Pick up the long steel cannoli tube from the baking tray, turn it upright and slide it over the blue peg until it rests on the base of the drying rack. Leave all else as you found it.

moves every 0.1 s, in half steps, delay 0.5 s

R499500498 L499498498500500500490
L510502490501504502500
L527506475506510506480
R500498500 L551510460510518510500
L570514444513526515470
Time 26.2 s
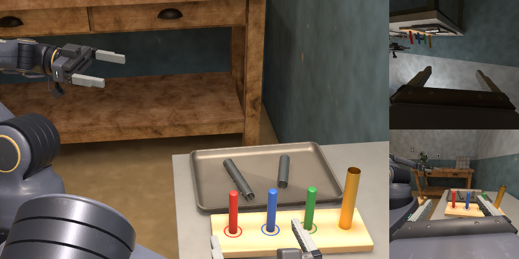C532 R517631392485507599598490516110e472571320 L449627524596507472529495596110e345595486

L581516436514530517500
L584514434514532517486
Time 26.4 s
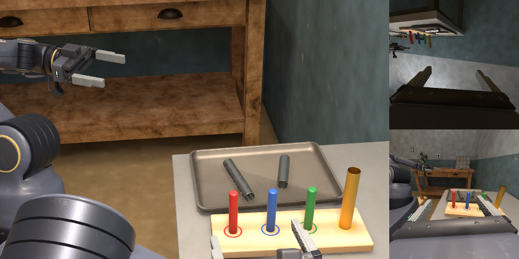C532 R517631392485507599598490516110e472571320 L450627524595508471530495595110e346594486

L583514435514532517500
L580516438514530517490
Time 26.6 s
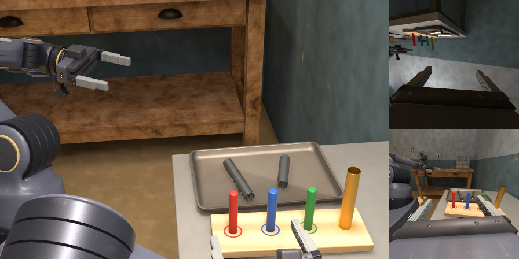C532 R517631392485507599598490516110e472571320 L455628520593512465536493593099e348592489

L582516437515530519500
L580518438517530518490e603472547
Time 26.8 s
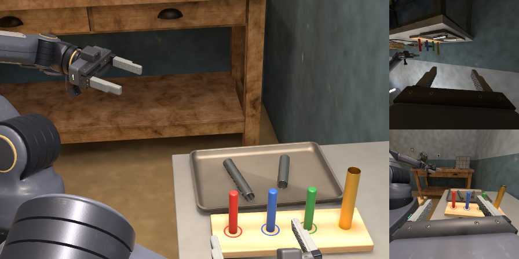C532 R517630392485507599598490516110e472571320 L464630513587520456547491588080e355588495

L577520438516530516500
L576520439514530517500
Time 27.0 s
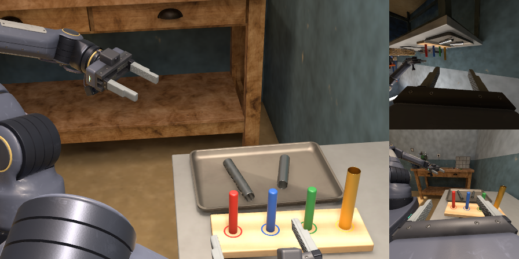C532 R517630392485507599598490516110e472571320 L473632506580528447558490581071e363584502

L576524439514530517500
L572528441516530516500
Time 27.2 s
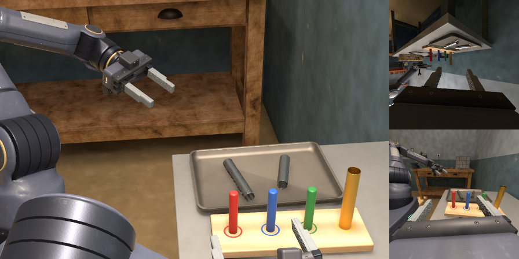C532 R517630392485507599598490516110e472571320 L482634499571537439568490573060e375580508

L568534441516530516500
L561538445514528517500
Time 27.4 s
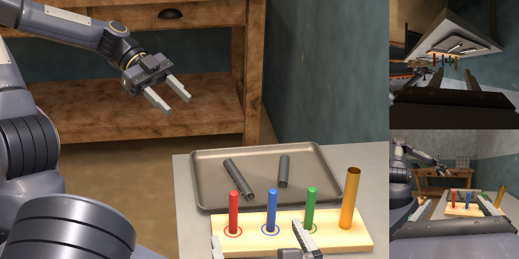C532 R517631392485507599598490516110e472571320 L491636492561545434576490564050e386578513

L547538453512522514500
L530532464509516508500
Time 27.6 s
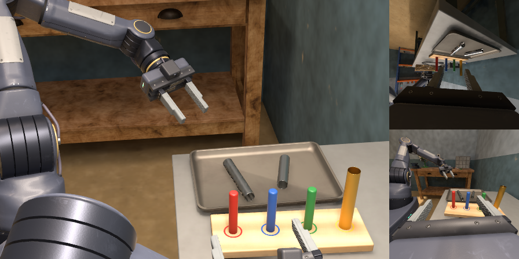C532 R517631392485507599598490516110e472571320 L499639486549552430584492554050e399577517

L515522478506510506500
L506512490504506502500
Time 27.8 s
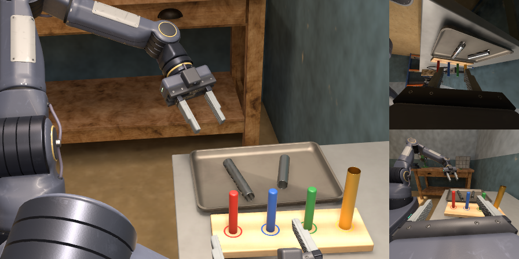C532 R517631392485507599598490516110e472571320 L507643479538559428590495543050e412579520

hold
L499500498
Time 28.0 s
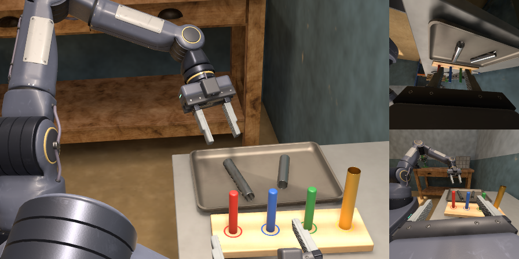C532 R517631392485507599598490516110e472571320 L513647474528564428594499535050e423582521

hold
L499498498
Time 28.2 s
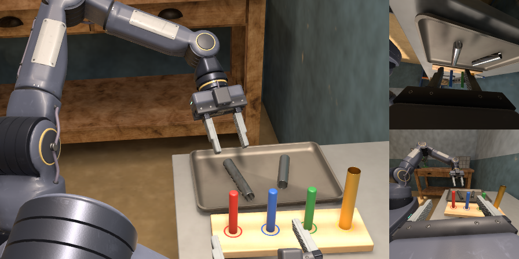C532 R517631392485507599598490516110e472571320 L515650471523566428595500531050e428584522

hold
hold
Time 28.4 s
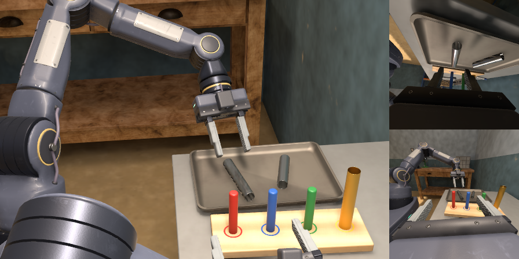C532 R517631392485507599598490516110e472571320 L515651471522567429596500529050e429584522

hold
L497496499
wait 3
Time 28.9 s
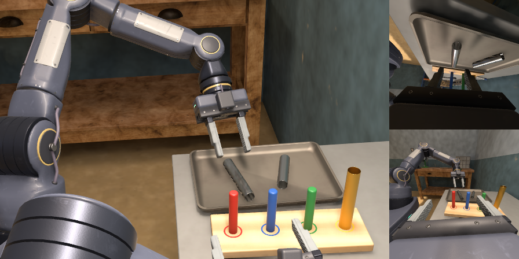C532 R517631392485507599598490516110e472571320 L515651471522567429596500530050e429584522

L500510491
L504522482
L505536476e517534518
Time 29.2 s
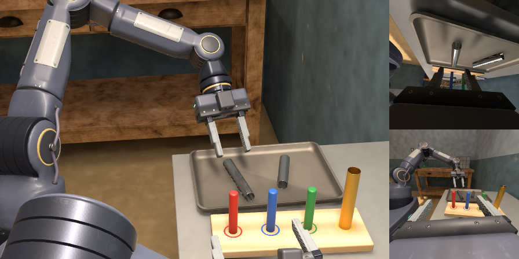C532 R517631392485507599598490516110e472571320 L515650471522567429596500530050e429584522

L507544475e519544521
L504542479
L503530485500498500500
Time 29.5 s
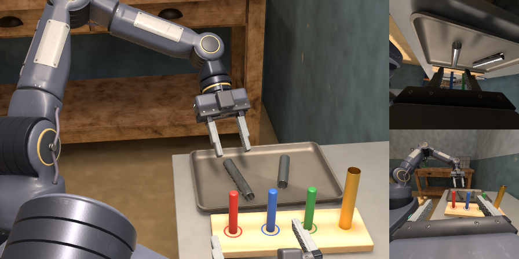C532 R517631392485507599598490516110e472571320 L515651471522567429596500530050e430584522

L500518491
L499506498500500500500
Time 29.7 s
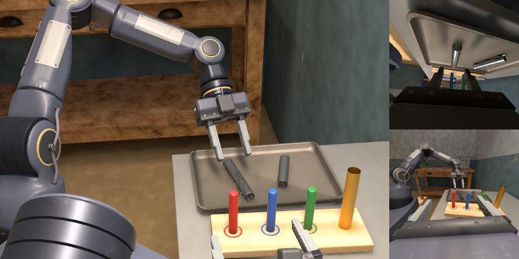C532 R517631392485507599598490516110e472571320 L516654469522567429596500530050e431587523

hold
L499498498
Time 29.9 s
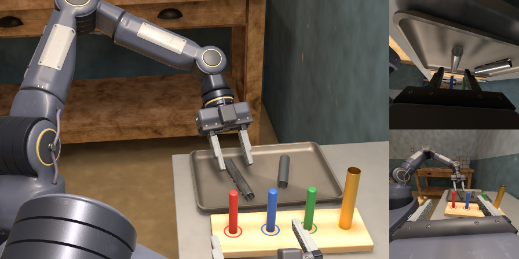C532 R517631392485507599598490516110e472571320 L517659466522567429596500529050e433592525

hold
L499500498500500500460
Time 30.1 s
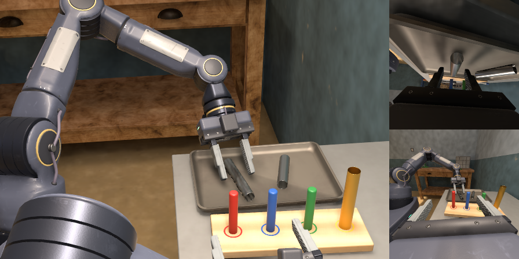C532 R517631392485507599598490516110e472571320 L517662465522566429595500530050e434593525

L497500499500500500460
L497500499500500500460
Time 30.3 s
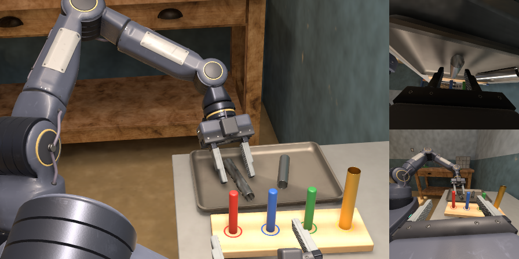C532 R517630392485507599598490516110e472571320 L517663465522566429595500530050e435593525

hold
L500498500500500500465
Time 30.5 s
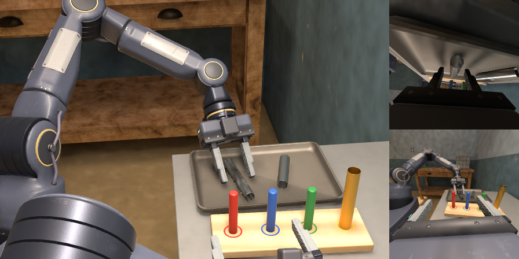C532 R517630392485507599598490516110e472571320 L517663464522566429595500530050e435593525

hold
hold
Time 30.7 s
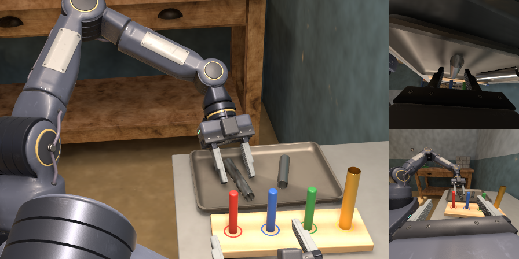C532 R517631392485507599598490516110e472571320 L517663464522566429595500530050e435593525

hold
L497498499
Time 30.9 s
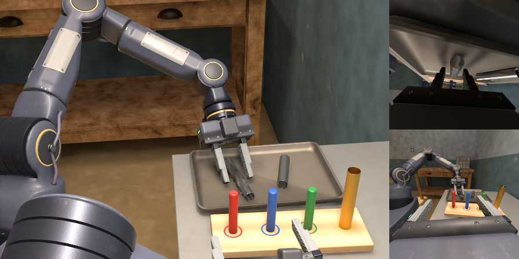C532 R517631392485507599598490516110e472571320 L517663464522566429595500530028e435593526

hold
hold
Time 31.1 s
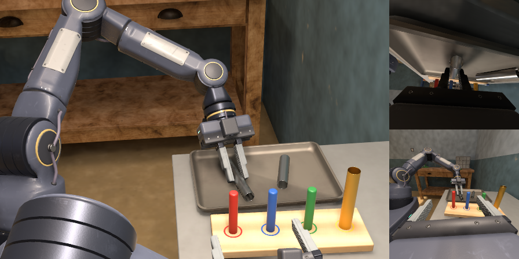C532 R517631392485507599598490516110e472571320 L517663465522566429595500530021e435593525

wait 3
L496480498
L493460495501500497500
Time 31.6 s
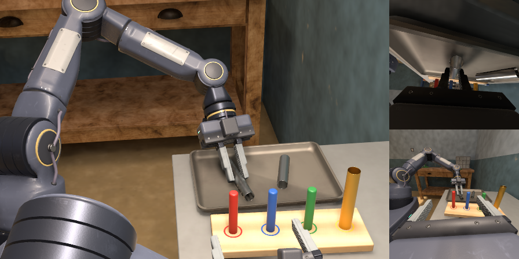C532 R517631392485507599598490516110e472571320 L517663465522566429595501530021e435593525

L484438488509504488500
L474422483517506477500
L460420474521508472500
L452428468524510473500
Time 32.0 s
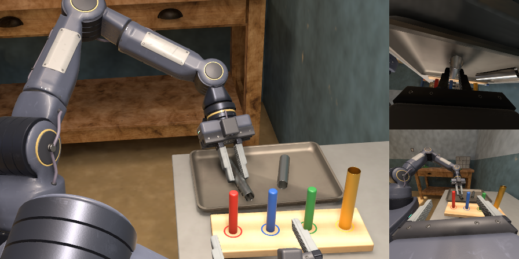C532 R517631392485507599598490516110e472571320 L517661464522566429595501530021e434592525

L449442467525510475500
L449450467521510476500
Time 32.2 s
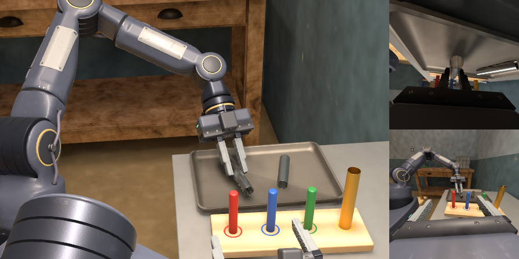C532 R517631392485507599598490516110e472571320 L516655464524567430596496529021e431587523

L453460469520510479500
L462472473518508483500
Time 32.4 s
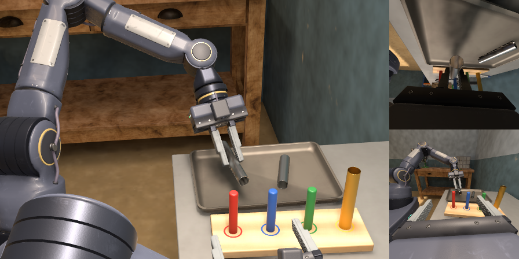C532 R517630392485507599598490516110e472571320 L512646461530570435595484526021e423579519

L476482482512506489500
L489492493
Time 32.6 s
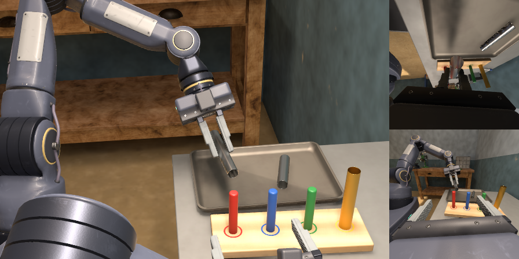C532 R517631392485507599598490516110e472571320 L507640458534573441594472520021e415570512

hold
hold
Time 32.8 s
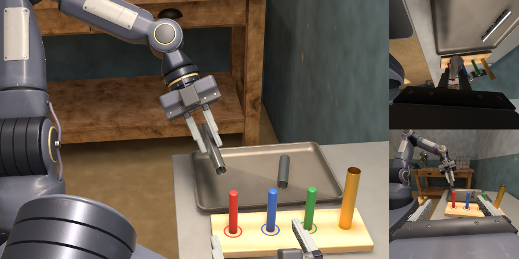C532 R517630392485507599598490516110e472571320 L501636454538575446592463514021e408565505

L498496501512520484500
L498498501523544468500
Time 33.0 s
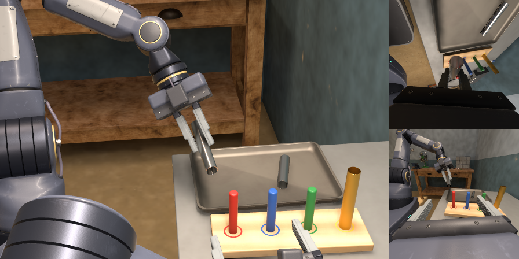C532 R517630392485507599598490516110e472571320 L499634452541576449590458510021e404563502

L497498499534562458500
L497498499540576449500e509544552
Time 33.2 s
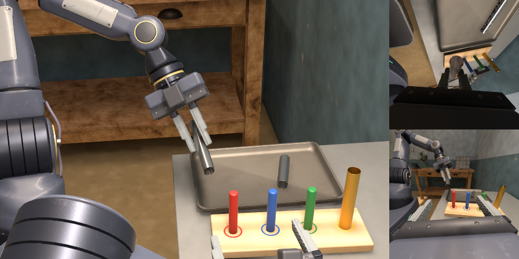C532 R517631392485507599598490516110e472571320 L499634452541576449590458510021e404563503

L497498499545582445500
L500500500543580446500e514554552
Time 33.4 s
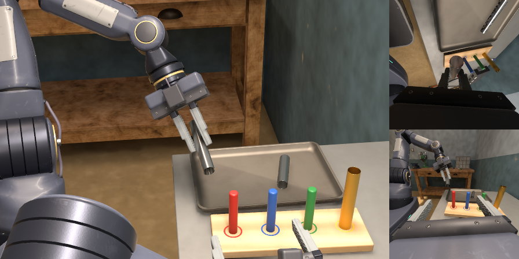C532 R517631392485507599598490516110e472571320 L499634452541576449589454503021e403564504

L499498498545580445500
L499496498542572449500e518552543
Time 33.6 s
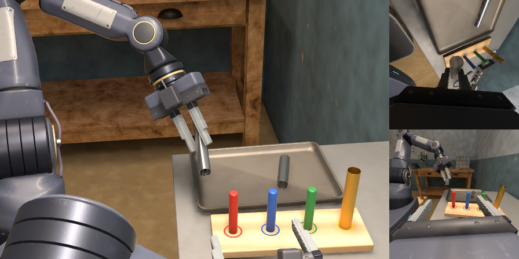C532 R517631392485507599598490516110e472571320 L498634452541575449578442478021e403568508

L499484489534546462500
L501470477522512483500
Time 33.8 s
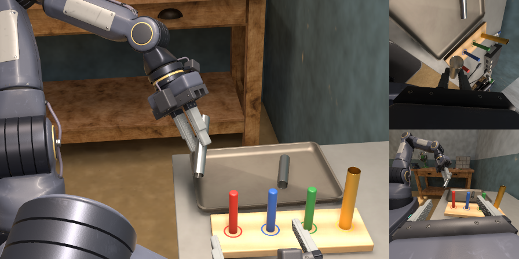C532 R517630392485507599598490516110e472571320 L498634452541575448553434447021e405573514

L514456460523498487500
L529450446525494483500
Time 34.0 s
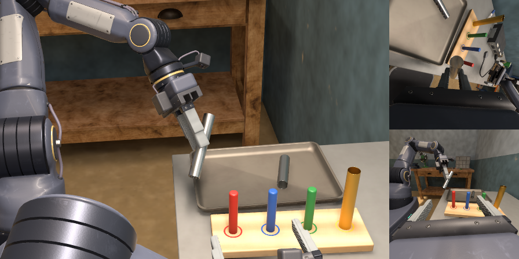C532 R517631392485507599598490516110e472571320 L499634452541575448520437425021e406579519

L546454444527494482500
L554464446528494484500
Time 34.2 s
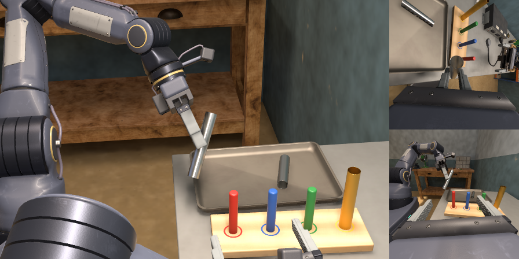C532 R517630392485507599598490516110e472571320 L499632451542576450495447415021e407582522

L551476457524494486500
L546480467521494488500e495426337
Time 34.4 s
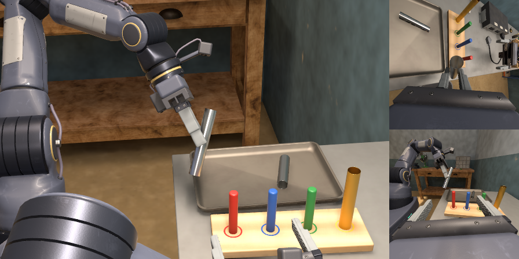C532 R517630392485507599598490516110e472571320 L500628447546578457493455411021e408575516

L542484474517496490500e494448340
L550488471519494489500
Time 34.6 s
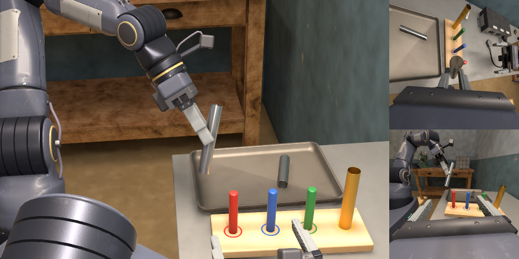C532 R517631392485507599598490516110e472571320 L505623441552578466493465407021e411564505

L559494466524494489500
L553500468522496490500
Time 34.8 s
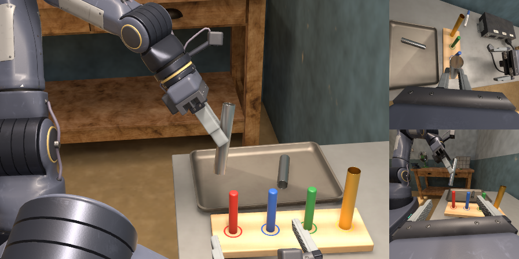C532 R517631392485507599598490516110e472571320 L511620436557579475493475403021e413555490

L539506476517496493500
L521506488510498494500
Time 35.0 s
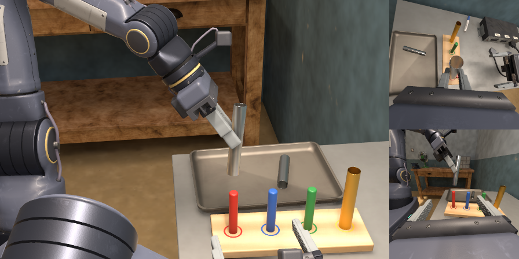C532 R517631392485507599598490516110e472571320 L516619433560578482494482402021e412549472

L508502493505500497500
L500500500
